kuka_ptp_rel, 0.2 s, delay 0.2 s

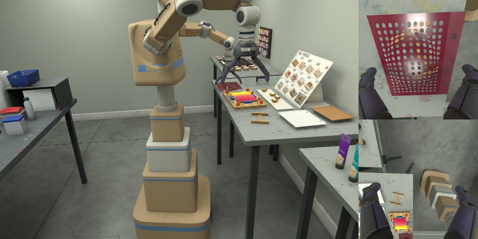R joints 142 43 -141 89 -81 35 -64, 393 -430 1129, -1 0 -100, -99 -12 1, 126, tips 0 -87 138, 0 87 138. L joints 89 51 -121 68 -59 10 117, 403 490 848, -1 0 -100, -99 -12 1, 126, tips 0 96 131, 0 -94 133. Torso joints 559. Base. Camera 251 -1444 1412, -11 91 -40, 99 10 -6

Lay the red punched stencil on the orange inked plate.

L: PTP_REL {A1 -0.88, A2 -0.32, A3 0.12, A4 -0.57, A5 0.63, A6 -0.05, A7 -0.04}
